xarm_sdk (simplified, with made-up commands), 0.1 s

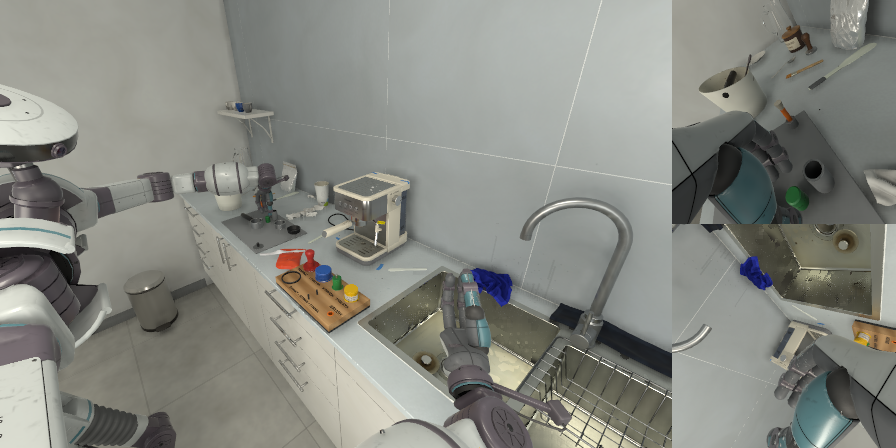R 681 -590 325, 52 48 70, 47 53 -71, 36, tips 21 30 153, 34 86 155, 9 86 155. L 816 538 69, 0 0 -100, 0 -100 0, 45, tips 21 -25 153, 33 -90 154, 9 -90 154. Base. Camera 217 -811 696, 55 71 -45, 77 -63 -5
right.set_servo_cartesian([681.4, -590.1, 325.1, -45.2, 2.6, -44.3])
right.set_gripper_position(257)
right.move_thumb(21.4, 29.7, 153.3)
right.move_index(33.7, 85.7, 154.7)
right.move_middle(8.9, 86.4, 154.8)
left.set_servo_cartesian([816.2, 537.9, 69.1, -180.0, 0.0, -0.2])
left.set_gripper_position(318)
left.move_thumb(21.2, -25.2, 153.0)
left.move_index(33.4, -90.2, 154.4)
left.move_middle(8.9, -90.2, 154.1)
base.move(0.0, 0.0, 0.0)

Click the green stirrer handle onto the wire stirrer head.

right.set_servo_cartesian([682.0, -589.8, 324.8, -45.2, 2.7, -44.3])
right.move_thumb(21.3, 29.6, 153.3)
right.move_middle(9.0, 86.3, 154.7)
left.set_servo_cartesian([816.2, 537.9, 62.1, -179.9, 0.0, -0.3])
left.set_gripper_position(306)
left.move_thumb(21.2, -27.2, 153.0)
left.move_index(33.4, -89.2, 154.4)
left.move_middle(8.9, -89.6, 154.0)
base.move(0.0, 0.1, 0.0)
